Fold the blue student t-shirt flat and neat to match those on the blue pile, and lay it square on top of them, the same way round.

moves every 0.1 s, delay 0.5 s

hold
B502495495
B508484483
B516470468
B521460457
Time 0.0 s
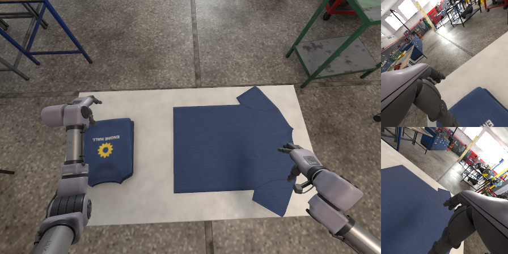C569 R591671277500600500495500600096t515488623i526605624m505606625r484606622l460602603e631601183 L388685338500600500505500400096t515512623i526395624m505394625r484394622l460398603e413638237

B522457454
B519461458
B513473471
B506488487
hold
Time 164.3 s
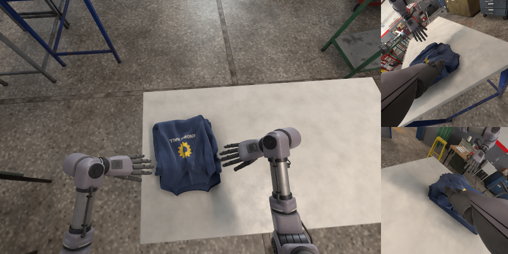C569 R558694286510599502402510486030t555604574i530643597m505653602r480645597l456622586e572654213 L432695272489599498402489485028t555396574i530357597m505347602r480356597l456380588e417650193

R496503498 L503503498501500498500
R497503498499500502500 L503503498500500498500
R496503498499500503500 L503504499500500498500
R496502499 L504504499500500498500
R497503498500500502500 L504504498500500497500
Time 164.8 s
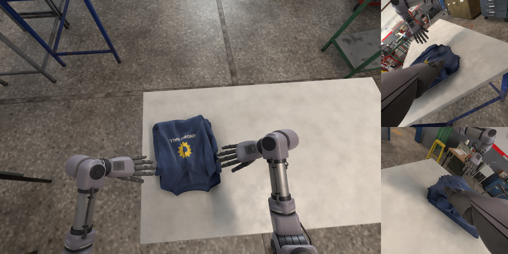C569 R555695285506600501401506486030t555604574i530643597m505653602r480645597l456622586e571654212 L434697271493600499401492485028t555396574i530357597m505347602r480356597l456380588e418650191

R496504498500500503500 L503504498
R497504498500500503500 L503504498501500498500
R497503498500500502500 L504504499501500497500
R496504498499500502500 L503504499
R496504499499500502500 L503504499500500498500
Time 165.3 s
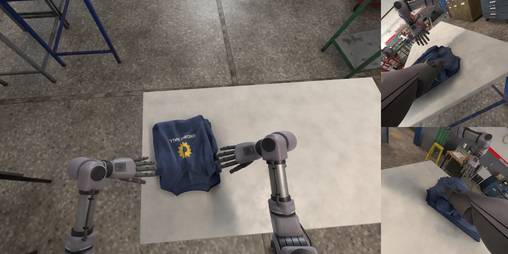C569 R553697284502600500401502486030t555604574i530643597m505653602r480645597l456622586e571654212 L437699270497600499401497485028t555396574i530357597m505347602r480356597l456380588e418650190

R498504499500500502500 L503504499500500497500
R498504498500500502500 L502504498
R498504498500500502500 L502504498501500498500
R498504499 L503505499501500498500
R497505499500500501500 L502505499500500499500
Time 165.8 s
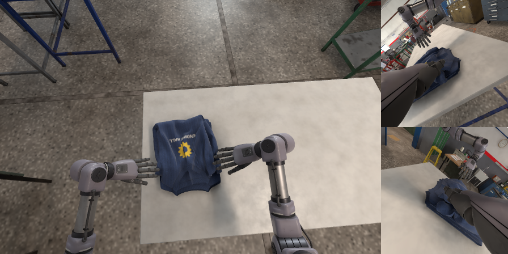C569 R551699283498600499401498486030t555604574i530643597m505653602r480645597l456622586e571654211 L439701269501600500401501485028t555396574i530357597m505347602r480356597l456380588e418650189

R497505499 L503505499
R498505499 L503505499
R498505499 L503505499
R498505499 L502504499
R499505499 L502505499
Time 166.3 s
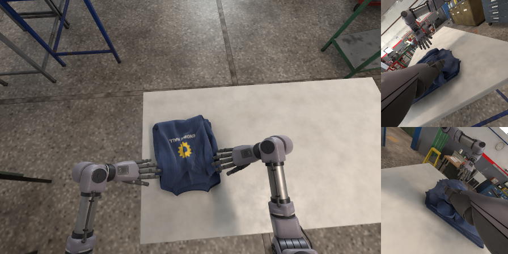C569 R549702282494600499401494486030t555604574i530643597m505653602r480645597l456622586e571654210 L440704268504600501401504485028t555396574i530357597m505347602r480356597l456380588e418650188

R499505499 L502505499
R498505499 L502505499
R498505499 L501505499
R499505499 L501505499
R499506499 L502505499
